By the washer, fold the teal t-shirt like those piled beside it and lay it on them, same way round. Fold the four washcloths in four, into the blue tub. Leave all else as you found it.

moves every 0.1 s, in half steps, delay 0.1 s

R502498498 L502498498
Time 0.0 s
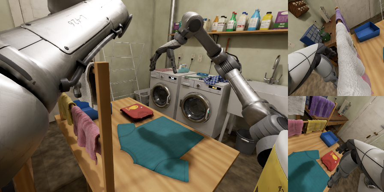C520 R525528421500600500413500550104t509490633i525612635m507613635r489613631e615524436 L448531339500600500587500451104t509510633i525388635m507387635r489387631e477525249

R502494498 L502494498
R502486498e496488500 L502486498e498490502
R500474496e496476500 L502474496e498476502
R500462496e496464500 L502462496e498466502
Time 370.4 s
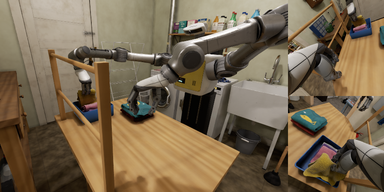C520 R411578461490599512565516426008t515530636i525554636m507556637r489552631e455522536 L503556362491600502598509485034t514474634i525424635m507424635r488424631e614481375

R524530481494500496500t503526492
R522530478492500494500t503526492
R522530478492500494500t503526492
R520526482490500492500t503526492
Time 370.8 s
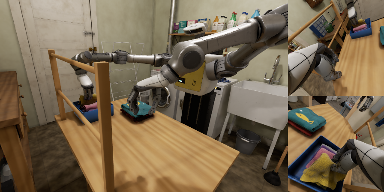C520 R415584456493599508566511425008t515531636i525554636m507556638r488552632e454525536 L503556363491600502598509485034t514474634i525424635m507424635r488424631e614481375

R516520488488500492500t503526492
R510512492488500492500t503526492
R510510494488500490500t503526492e502514486 Le492508498
R508508496488498490500t503526492
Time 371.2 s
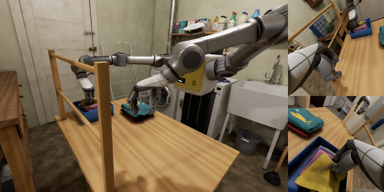C520 R418588453499600501566501425008t515531636i525555636m508557638r488552632e454530536 L503556363491600502598509485034t514474634i525424635m507424635r488424631e614481375

R506502498490500490500t503525492
R506502498490500492500t503525492
R504502498490500492500t503525492
R504500500492500492500t503525492
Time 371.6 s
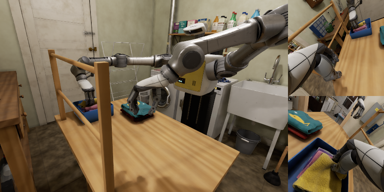C520 R419590452507599492566490425008t515532635i526556636m508557638r488553632e454533536 L503556363491600502598509485034t514474634i525424635m507424635r488424631e614481375

R504500500492500494500t503525492
R504498500492500494500t503524492
R504498502494500494500t503524492
Rt503524493
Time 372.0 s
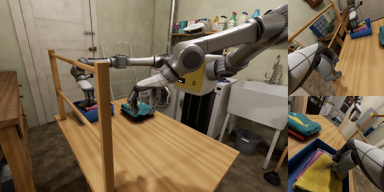C520 R419590451511599488565484426008t515532635i526556636m508558638r488553632e454534536 L503556363491600502598509485034t514474634i525424635m507424635r488424631e614481375

Rt503524493
Rt503524493
Rt503524493
Rt503524493
Rt503524493
Rt503524493
Rt503524493
Rt503524493
R504494500500500500500t503524493
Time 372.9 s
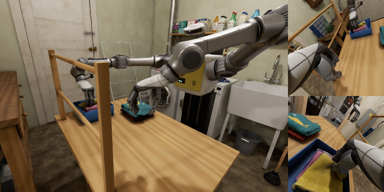C520 R419590451512598487565483426008t515532635i526556636m508557638r488553632e455535536 L503556363491600502598509485034t514474634i525424635m507424635r488424631e614481375

R504486500502500502500t503524492
R506482498504500504500t503524492
R508480498504500504500t503524492
R510480496504500504500t503524493
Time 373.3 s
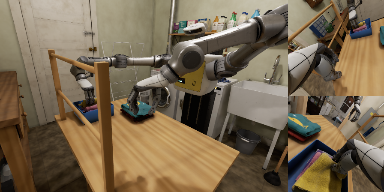C520 R420587451510599490566486426008t515532635i526556636m508557638r488553632e454532536 L503556363491600502598509485034t514474634i525424635m507424635r488424631e614481375

R510484494504500504500t503524493
R514492490t503525493
R516498486502500502500t503525492
R518500486t503525492
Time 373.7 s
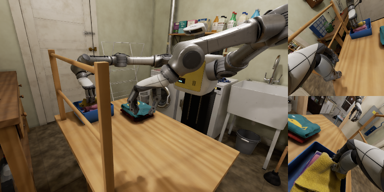C520 R422585449508599492566489426008t515532635i526556636m508557638r488553632e454531536 L503556363491600502598509485034t514474634i525424635m507424635r488424631e614481375

R518500486t503525492
R516502488496500498500t503525492
R514506492494500496500t503525492
R510508496494500494500t503525492
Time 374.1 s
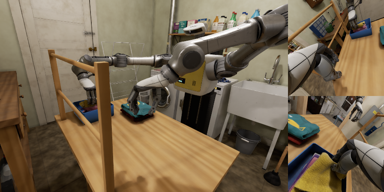C520 R425586446508599491566488426008t515532635i526556636m508557638r488553632e454532536 L503556362491600502598509485034t514474634i525424635m507424635r488424631e614481375

R508508496494500494500t503524492e502508488
R506508496t503524492
R504508498496500498500t503524492
Rt503524493
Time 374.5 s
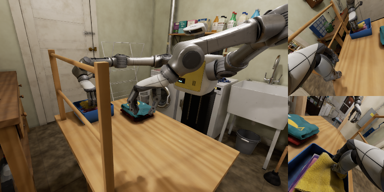C520 R426589445511599487565483426008t515532635i526556636m508557638r488553632e454534536 L503556362491600502598509485034t514474634i525424635m507424635r488424631e614481375

R504500502t503524493
Rt503524493
Rt503524493
Rt503524493
Rt503524493
R502498500498500498500t502519495i498492497m499494496r500503500
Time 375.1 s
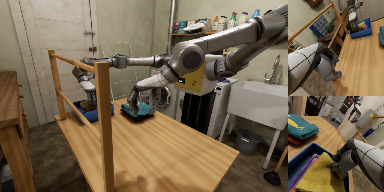C520 R426589445511598487565483426008t515532635i526556636m508557638r488553632e454534536 L503556363491600502598509485034t514474634i525424635m507424635r488424631e614481375

R502498502496500496500t501508498i499505500m499505497r500508500
R504500502494500496500t500499499i499508498m499514499r500521502
R504500502494500496500t500497499i499515500m499513499r500516499
R502498500494500494500t499496499i499513498m499510497r500511499
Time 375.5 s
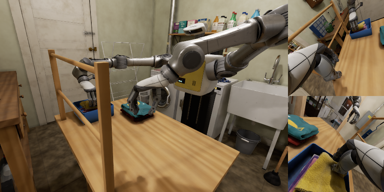C520 R426589445514598484565479427021t515531635i525566636m507570637r488570633e454535536 L503556363491600502598509485034t514474634i525424635m507424635r488424631e614481375

R502496500494500494500t500497499i499510499m500503498r500502498
R504496498494500494500i500501499m500500499
R506496498492500494500
R508494498490500492500m500499500
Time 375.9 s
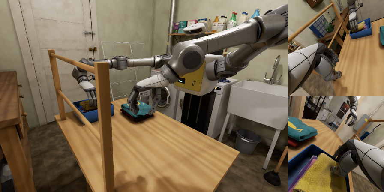C520 R426588445518596480564473428029t515528634i525574635m507573635r488572631e455536536 L503556363491600502598509485034t514474634i525424635m507424635r488424631e614481375

R506494498490500492500i500498500m500499500
R506490496492500494500
R506482498494500496500t500501500
R504470500t500502501
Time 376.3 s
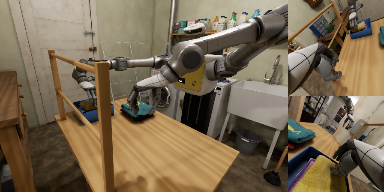C520 R427587444523594474562465430028t515528634i525571635m507572635r488572631e455539536 L503556363491600502598509485034t514474634i525424635m507424635r488424631e614481375

R504458500
R504450500500502500500
R504448502502506500500e498468504
R506448508506512502500
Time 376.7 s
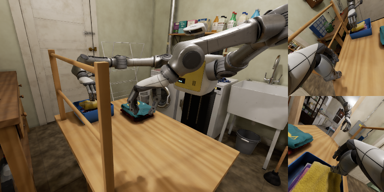C520 R427578443523594473561465429026t515529635i525571635m507572635r488572631e454536537 L503556363491600502598509485034t514474634i525424635m507424635r488424631e614481375

R506446514506516504500
R509446524506518506500
R509446532508520506500
R511444538508520506500
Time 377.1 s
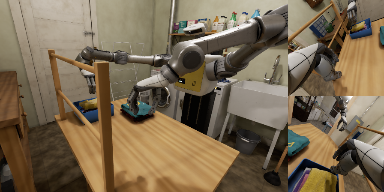C520 R428567447517596476553470421026t515530635i525571635m507572635r488572631e454527547 L503556363491600502598509485034t514474634i525424635m507424635r488424631e614482375

R511442538508518506500
R509460526504512502500
hold
R502500502500500500500
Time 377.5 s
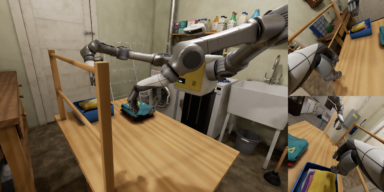C520 R430558454511597478545475414026t515530635i525571635m507572635r488572631e455519559 L503556363491600502598509485034t514474634i525424635m507424635r488424631e614482375

R502500500
hold
hold
hold
